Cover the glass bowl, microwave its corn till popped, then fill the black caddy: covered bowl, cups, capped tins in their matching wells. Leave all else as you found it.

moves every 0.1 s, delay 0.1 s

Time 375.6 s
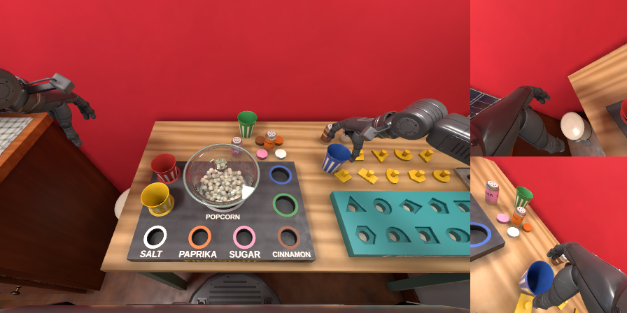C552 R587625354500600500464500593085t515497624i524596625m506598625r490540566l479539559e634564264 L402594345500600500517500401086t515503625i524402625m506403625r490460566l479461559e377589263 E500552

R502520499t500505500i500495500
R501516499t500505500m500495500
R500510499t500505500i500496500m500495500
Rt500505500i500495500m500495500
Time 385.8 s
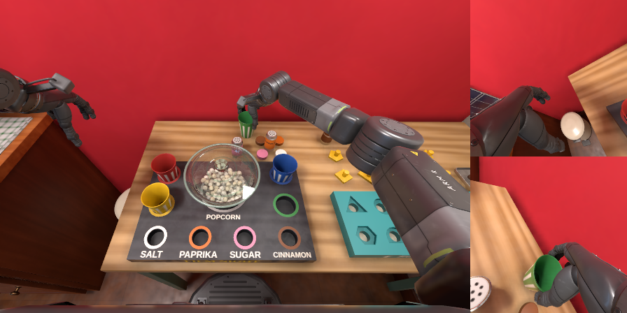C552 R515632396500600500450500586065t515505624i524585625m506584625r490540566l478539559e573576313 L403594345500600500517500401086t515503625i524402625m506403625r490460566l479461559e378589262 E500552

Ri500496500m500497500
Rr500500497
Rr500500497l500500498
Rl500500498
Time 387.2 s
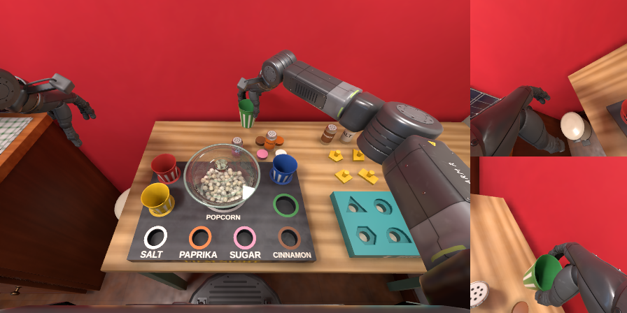C552 R515612395500600500448500586063t515506624i524585626m506584626r490541559l479541553e578566314 L403594345501600500517499401086t515503624i524402625m506403625r490460566l479461559e378589262 E500552

R511462467500489500500
R514475456499485500500
R517488450499482501500
R517496447499481501500
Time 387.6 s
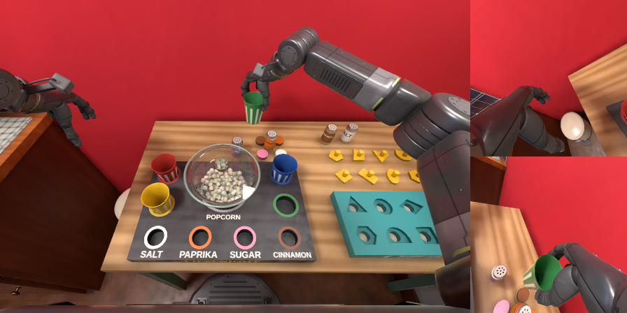C552 R520601379500600501432500574063t515506624i524585626m506584626r490541559l479541553e594563308 L403594345501600500517500401086t515503625i524402625m506403625r490460566l479461559e378589263 E500552

R517500446499481500500
R516500446499481500500
R516500446499481500500e534502475
R516500446499481500500e531500475
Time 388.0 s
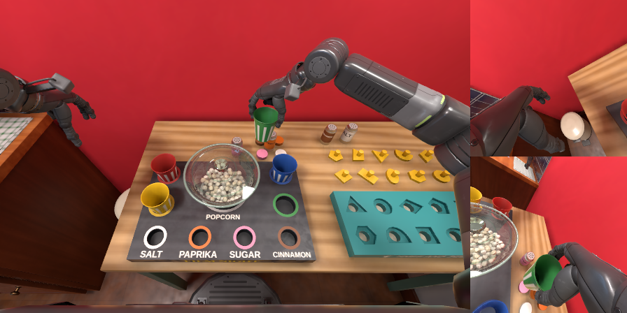C552 R526601357500600501415500553063t515506624i524585626m506584626r490541559l479541553e609565299 L402594345501600500517499401086t515503625i524402625m506403625r490460566l479461559e378589263 E500552

R516500446499481500500
R516500446499481500500
R517500446499481500500
R517501447499482501500
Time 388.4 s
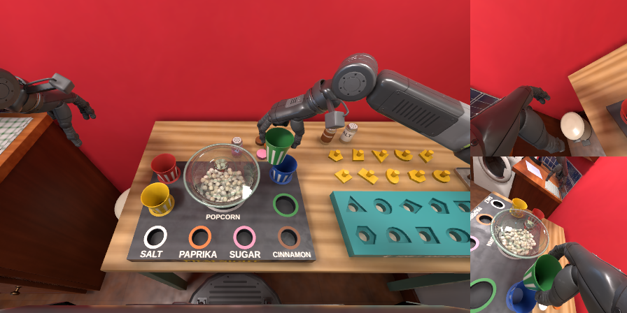C552 R533601335501600501404500529063t515506624i524585626m506584626r490541559l479541553e620565288 L402594345500600500517499401086t515503624i524402625m506403625r490460566l479461559e378589263 E500552

R516507449499482501500
R514516452499483500500
R510529464499487500500e513506478
R506538479499493500500e508507485
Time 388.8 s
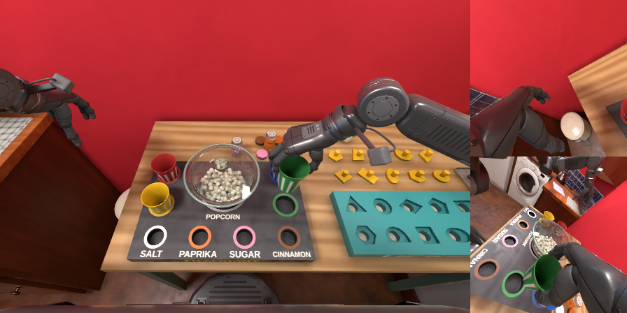C552 R538607317500600500400500506063t515506624i524585626m506584626r490541559l479541553e627567277 L402594346500600500517500401086t515503624i524402625m506403625r490460566l479461559e377589263 E500552

R503535491499497500500e503509492
R502524497
R501512500
hold
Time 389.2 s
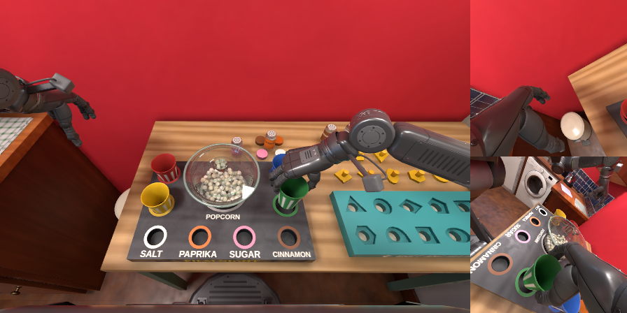C552 R539618314500600500400500504063t515506624i524585626m506584626r490541559l479541553e628570274 L402594345500600500517500401086t515503625i524402625m506403625r490460566l479461559e377589263 E500552

Rt501506500i500496500m499496499r500501500
hold
R500500499
R502506498
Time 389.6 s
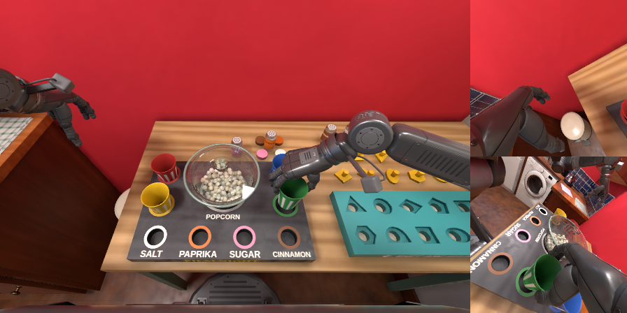C552 R539618314500600500400500504063t515506624i524584626m505583625r490542559l479541553e628570275 L402594345500600500517500401086t515503625i524402625m506403625r490460566l479461559e378589263 E500552

R504513498
R504517498
R502518499
R501516499
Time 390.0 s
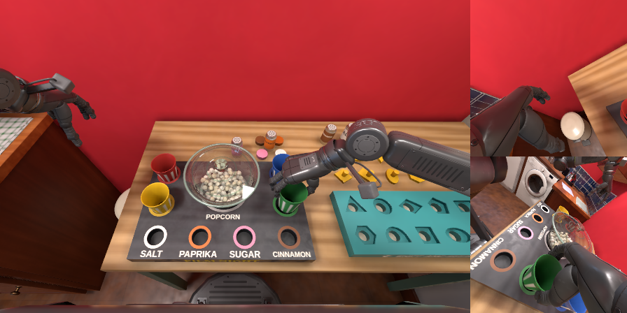C552 R540625314500600499400500504063t515506624i524584626m505583625r490542559l479541553e628572273 L402594345500600500517500401086t515503625i524402625m506403625r490460566l479461559e377589263 E500552

R501513499
R501508499
hold
hold
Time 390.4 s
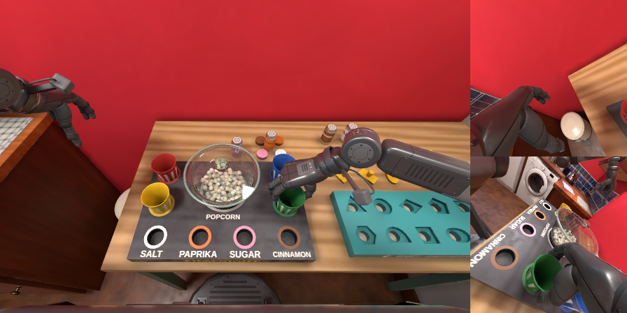C552 R540629314500600500400500504062t515506624i524585626m505583625r490542559l479541553e628574273 L402594345500600500517500401086t515503624i524402625m506403625r490460566l479461559e378589263 E500552

hold
Rt500503500i500498500m500499500
Rt500499500i500499500m500499500
Ri500501500m500501500
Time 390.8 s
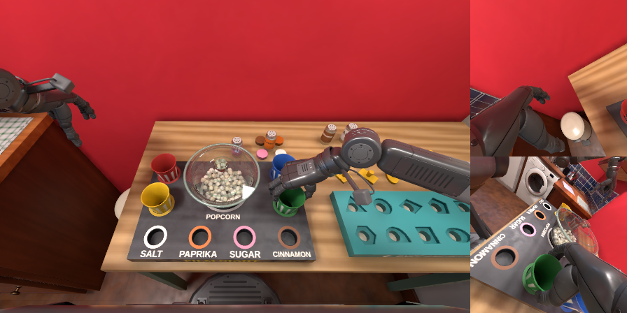C552 R540629314500600500400500504063t515506624i524585625m505584625r490542559l479541553e628574273 L402594345500600500517500401086t515503624i524402625m506403625r490460566l479461559e378589263 E500552

Rt500498500i500502500m500502500
Rt500498500i500503500m500503500
Rt500497500i500503500m500503500
Rt500492500i500508500m500510500r500500502l500500502
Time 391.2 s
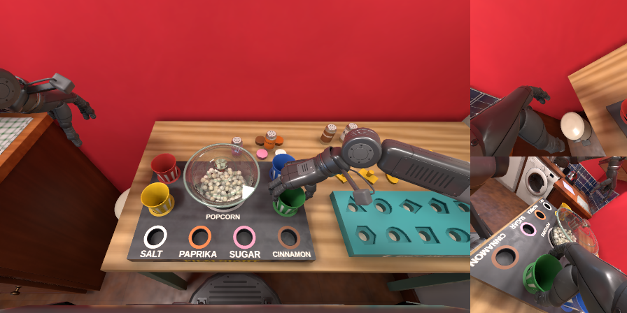C552 R540629314500600500400500504070t515503624i524589626m505587625r490542559l479541553e628574273 L402594345500600500517500401086t515503625i524402625m506403625r490460566l479461559e377589263 E500552

Rt500492500i500509500m501511500r500500503l501498503
Rr499500503l501498503
Rt500498500r499500503l500498503
Rl500500502
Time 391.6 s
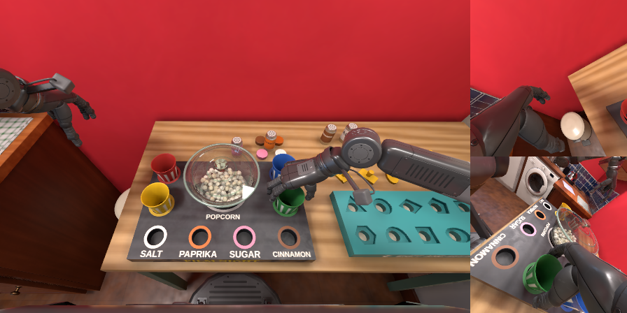C552 R540629314500600500400500504086t515496624i524597626m506597625r490541563l479538557e628574273 L402594345500600500517500401086t515503625i524402625m506403625r490460566l479461559e378589263 E500552

Rr500500502l500500502
hold
Rr500500501l500500501
R500494500r500499501l500500501
R500483500
R500476500r500499501
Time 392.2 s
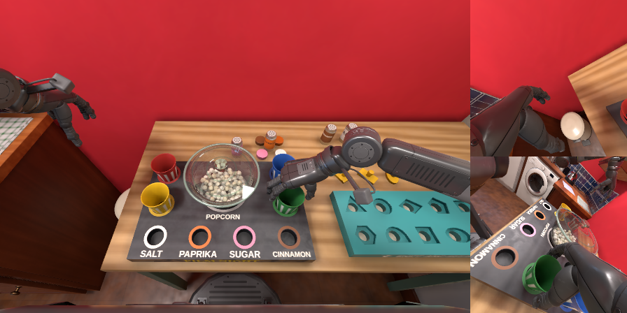C552 R540626314500600499400500504086t515496624i524597626m506597625r490541565l478539559e628573273 L402594345500600500517500401086t515503625i524402625m506403625r490460566l479461559e377589263 E500552

R500476499
R500482499
R501491499
hold
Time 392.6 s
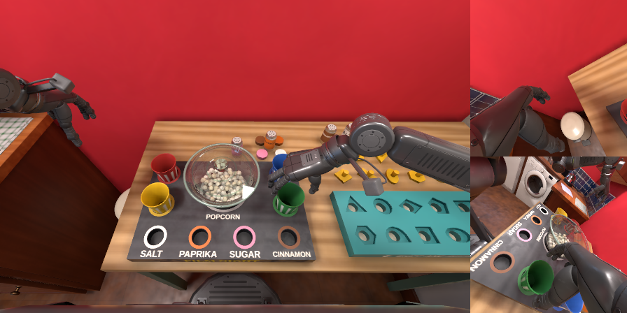C552 R540619314500600500400500504086t515496624i524597626m506597625r490540566l478539559e629571273 L402594345500600500517500401086t515503625i524402625m506403625r490460566l479461559e378589263 E500552

hold
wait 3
R499500500
hold
hold
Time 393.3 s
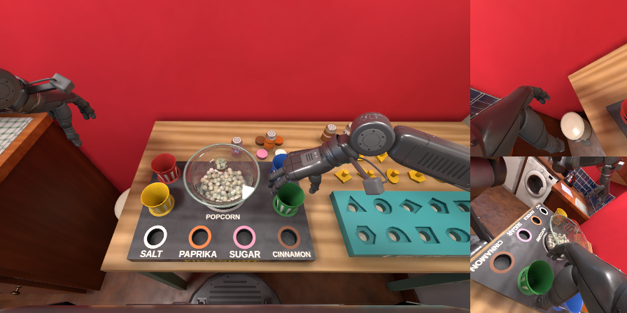C552 R540619314500600500400500504086t515496624i524597626m506597625r490540566l478539559e629571274 L402594345500600500517500401086t515503625i524402625m506403625r490460566l479461559e377589263 E500552

R501499500
hold
R501498501t500503500i500498500m500497500
R501494508501502500500t500506500i500492500m500495500
R501491519500505500500i500496500m500495500
R502493535500509500500t500505500i500496500m500495500
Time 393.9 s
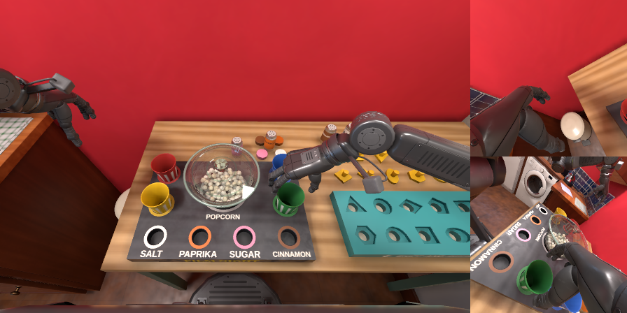C552 R540618316500600500400500506078t515500624i524592626m506594625r490540566l478539559e628571275 L402594346500600500517500401086t515503625i524402625m506403625r490460566l479461559e377589263 E500552

R503497547500513500500t500505500i500496500m500495500e489500518
R504499555500515500500t500506500i499498500m500497500e486501521
R504499557500515500500t500520499i499490500m500491499r500500498l501501498e484500523
R504499556501515500500t500503500i500499500m500498500r500500501l501501500
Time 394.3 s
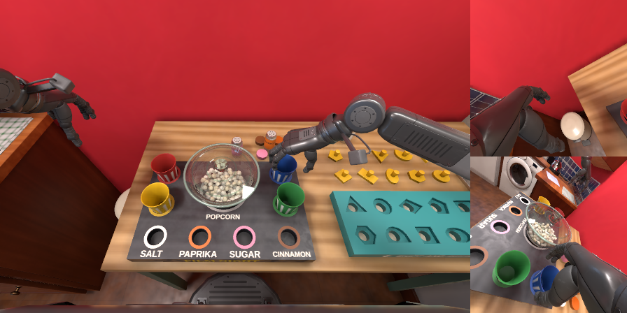C552 R541617336500600499403500524067t515506624i524588626m506589625r490540566l478539559e622571283 L402594345500600500517500401086t515503625i524402625m506403625r490460566l479461559e377589263 E500552

R504499556501515500500t500497500r500500501
R504499555501515500500m500503501
R504500556501515500500
R504502556501515499500
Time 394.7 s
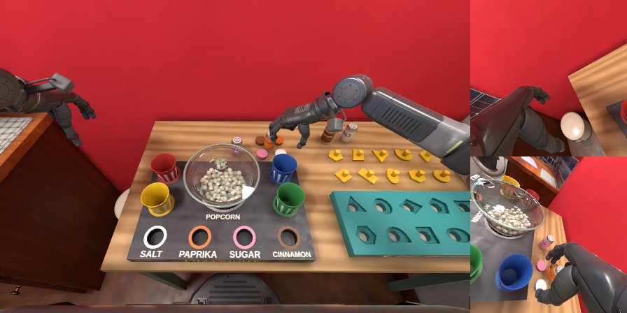C552 R543617360500600499410500544065t515508624i524587626m506587625r490540566l479539559e613572293 L402594345500600500517500401086t515503625i524402625m506403625r490460566l479461559e378589263 E500552

R504506555501515499500e471498525
R503519548501513500500
R503533539501511500500
R502544523501507500500
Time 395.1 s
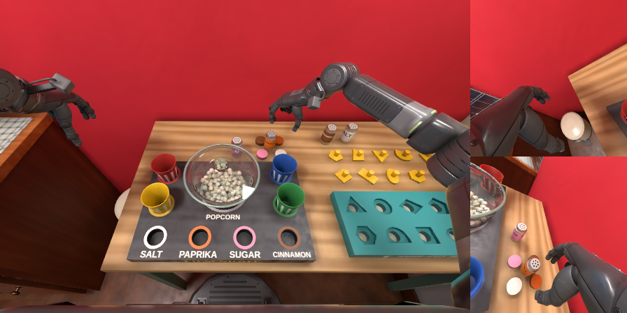C552 R544622381500600499420500561066t515507624i524587626m506587626r490540566l479539559e601574302 L402594345500600500517500401086t515503625i524402625m506403625r490460566l479461559e378589262 E500552

R502546510
R502539502
R501527500
R501512499
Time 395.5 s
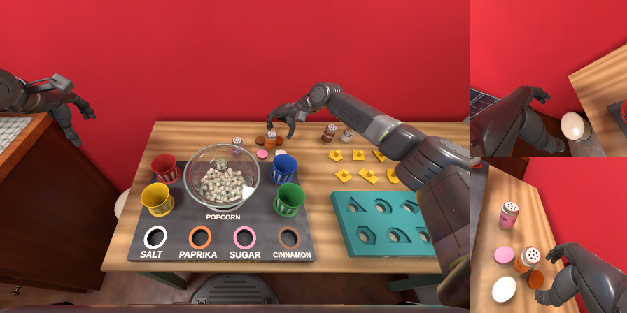C552 R544639386500600499423500564066t515507624i524587626m506587626r490540566l479539559e596581303 L402594345500600500517500401086t515503625i524402625m506403625r490460566l479461559e378589262 E500552

hold
hold
hold
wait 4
R503506497t500506500i500496500m500495500
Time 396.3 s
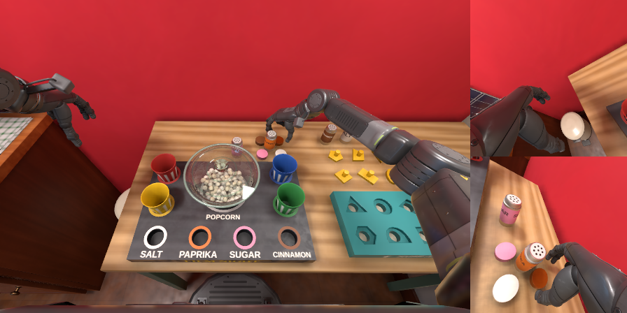C552 R544642386500600500423500564066t515507624i524587626m506587626r490540566l479539559e596582302 L402594345500600500517500401086t515503625i524402625m506403625r490460566l479461559e378589262 E500552

R505514496
R505517497500501500500i500496500m500495500
R502514498t500504500i500496500m500495500
R501507499t500504500i500495500m500495500
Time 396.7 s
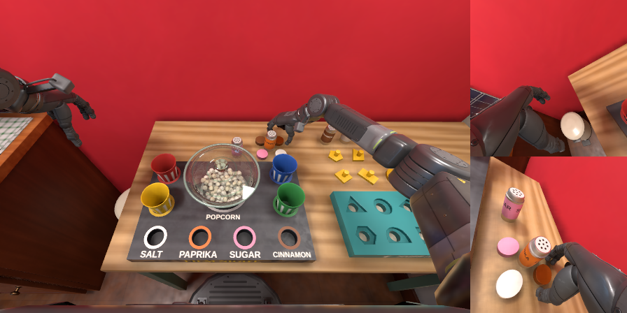C552 R546647385500600500424500564056t515512624i524583626m506582626r490540566l479539559e595585301 L402594345500600500517500401086t515503625i524402625m506403625r490460566l479461559e378589263 E500552

Ri500495500m500495500
Rt500504500i500495500m500495500
Rt500504500i500495500m500495500
Rt500505500i500495500m500495500
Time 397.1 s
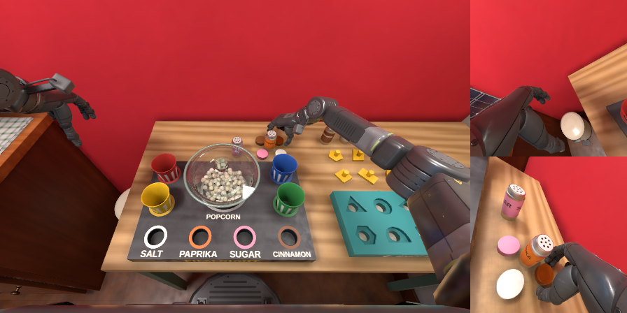C552 R546647386500600500424500565050t515513624i524579626m506577625r490540566l479539559e595585302 L402594345500600500517500401086t515503625i524402625m506403625r490460566l479461559e378589263 E500552

Ri500494500m500495500
Rt500505500i500494500m500495500
Rt500505500i500494500m500495500
Rt500505500i499493500m500495500
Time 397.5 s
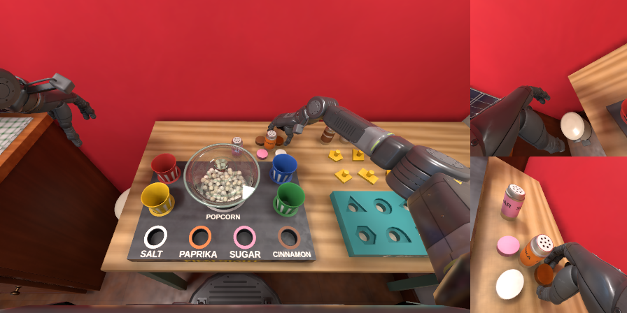C552 R545647386499600500424500565043t515515625i524575626m506571625r490540566l479539559e595585302 L402594345500600500517500401086t515503625i524402625m506403625r490460566l479461559e378589263 E500552

Rt500505500i499493500m500495500
Rt500506500i499492499m500495500
Rt500501500i500492499m500500499
Rt500502499i500497499m500499499
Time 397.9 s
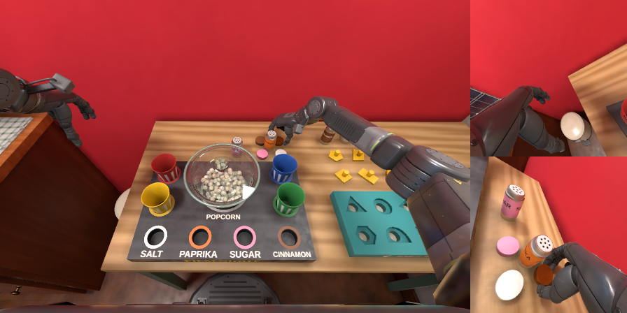C552 R545647386499600500424499565037t515517625i524570626m506567626r490540566l479539559e595585302 L402594345501600500517500401086t515503625i524402625m506403625r490460566l479461559e378589263 E500552

Rt500509499i500495499m500496499r500500499
Rt501516497i499493498m500492498r500500497l500500497
R502502497t501521496i499490498m500491497
R502494498r500500497
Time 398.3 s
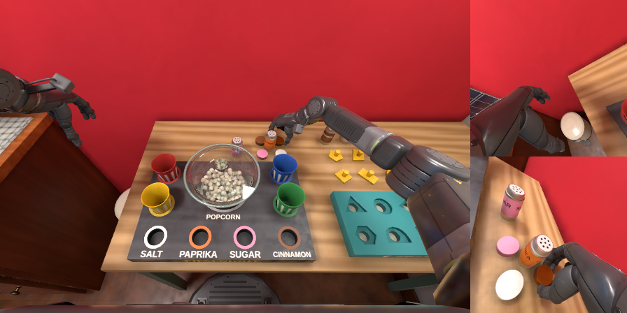C552 R545647386499600500424500565035t515518624i524569626m506566625r490540565l479540558e595585302 L402594345500600500517500401086t515503625i524402625m506403625r490460566l479461559e378589263 E500552

R501482501r500500497l501501498e504488503
R497468509501502500500i498489497l501501498
R493460515500504500500t502519496r500500497l501501498
R489457520500506500500t502516497i498491498m500493498r500500497l500500498
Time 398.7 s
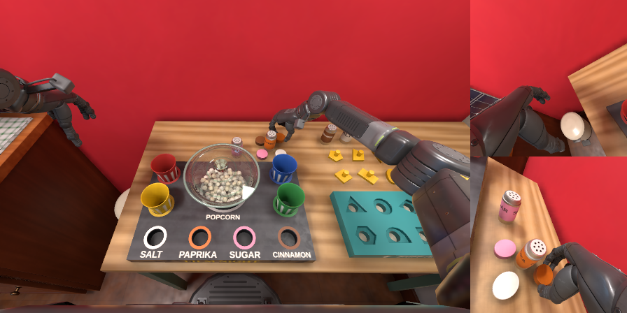C552 R545639388500600500425500566034t515518624i524569626m506566625r490540561l479540555e594579304 L402594345500600500517499401086t515503625i524402625m506403625r490460566l479461559e377589262 E500552

R488458520500508500500l500500498
R486464502500510500500t502517497r500501497l500500498
R486471480500512500500l500501498
R489481464500512500500t502514498i499492498m500494498r500501498e530488487
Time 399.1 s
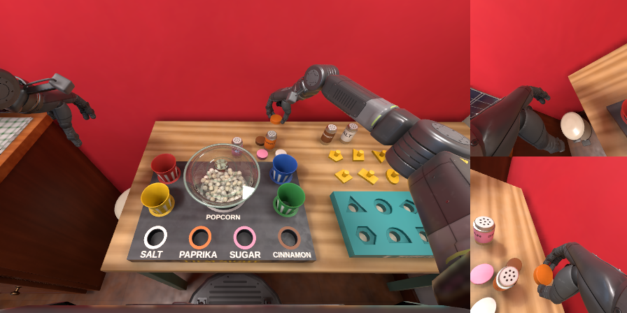C552 R539623392500600500434500575035t515518624i524569626m506566625r490541558l479541553e595572306 L402594345501600499517499401086t515503625i524402625m506403625r490460566l479461559e378589262 E500552

R492488460500510500500t502516498i499491498m499493498r500501499l500501499e527490487
R493491470500507500500t502518497i499490498m499492497r500501499
R494490483t502520496
R496492494i498489497m500492497r499501499
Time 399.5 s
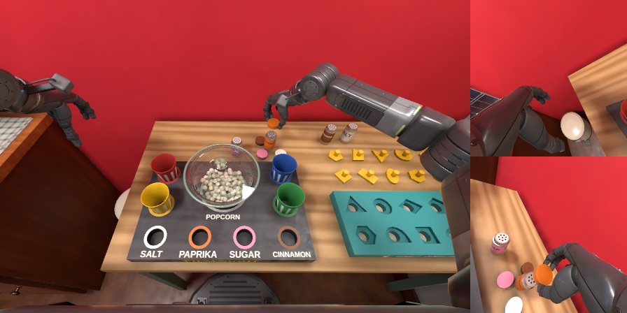C552 R535618379500600501444500583034t515518625i524569626m506566625r490542557l478542551e603569302 L402594345500600500517500401086t515503625i524402625m506403625r490460566l479461559e377589263 E500552

Rr499501499
Rt502519496
hold
R502500498
